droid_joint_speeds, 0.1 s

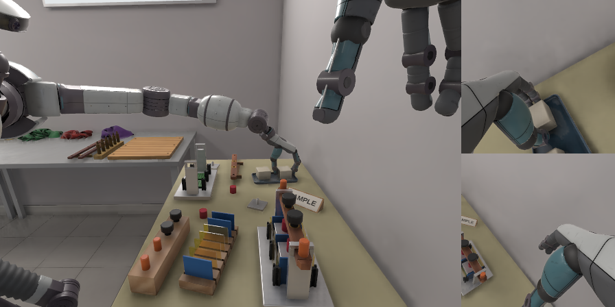R joints 23 110 19 91 105 -64 8, 679 -612 430, 0 0 -100, 100 0 0, 119, tips 21 -14 152, 30 130 154, 6 130 155. L joints 114 17 -99 50 78 -44 23, 1032 62 34, 0 0 -100, -96 28 0, 50, tips 21 -22 153, 33 -93 154, 9 -93 154. Torso joints 407. Base. Camera 446 -784 461, 35 88 -32, 93 -37 -2

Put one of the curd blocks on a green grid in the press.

[0.00, 0.00, 0.00, 0.00, 0.00, 0.00, 0.00, 0.00, 0.000, 0.000, 0.000, 0.000, 0.000, 0.000, 0.000, 0.000, 0.000, 0.05, 0.01, -0.04, 0.03, 0.05, -0.01, 0.01, 0.71, 0.000, 0.000, 0.000, 0.000, 0.000, 0.000, 0.000, 0.000, 0.000, 0.001, 0.000, 0.000, 0.00]
